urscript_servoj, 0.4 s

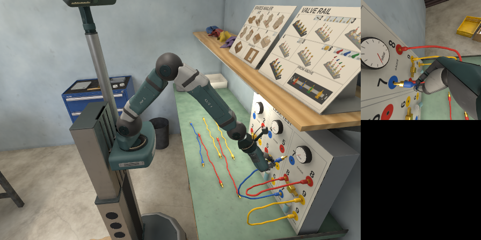R joints 18 33 108 1 109, 670 -175 295, 80 33 -50, -8 -77 -63, 0, tips 12 36 125, 16 52 126, 7 46 62. Torso joints 780. Base. Camera 264 -769 909, 3 86 -52, 100 -7 -6
servoj([0.3220, 0.5690, 1.8817, 0.0208, 1.9029])
rq_move(255)
set_thumb([0.012, 0.036, 0.125])
set_index([0.016, 0.052, 0.126])
set_middle([0.007, 0.046, 0.062])
set_torso([0.780])
set_base([0.000, 0.000, 0.0000])

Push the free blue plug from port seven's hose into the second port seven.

servoj([0.3205, 0.5981, 1.8174, 0.1223, 1.8989])
set_thumb([0.018, 0.059, 0.117])
set_index([0.021, 0.031, 0.117])
set_base([0.000, 0.000, -0.0001])
